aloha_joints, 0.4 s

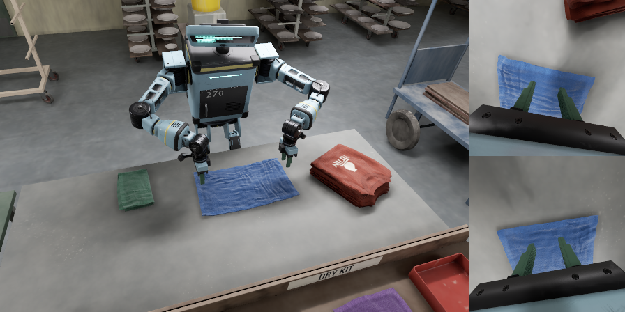R joints 97 40 -93 93 82 -81 -39, 513 -215 911, 1 0 -100, -100 -4 -1, 45. L joints 97 42 -93 96 81 -81 -33, 501 226 911, 1 0 -100, 100 4 1, 45. Torso joints 475. Base. Camera 1590 -373 2004, -72 21 -66, 26 96 3
[1.696, 0.740, -1.617, 1.675, 1.418, -1.420, -0.582, 0.41, 1.701, 0.693, -1.618, 1.617, 1.427, -1.418, -0.675, 0.41, 0.475, 0.000, 0.000, 0.000]

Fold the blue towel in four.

[1.630, 0.715, -1.667, 1.628, 1.365, -1.331, -0.593, 0.41, 1.631, 0.671, -1.660, 1.567, 1.375, -1.331, -0.684, 0.41, 0.476, 0.000, 0.000, 0.000]
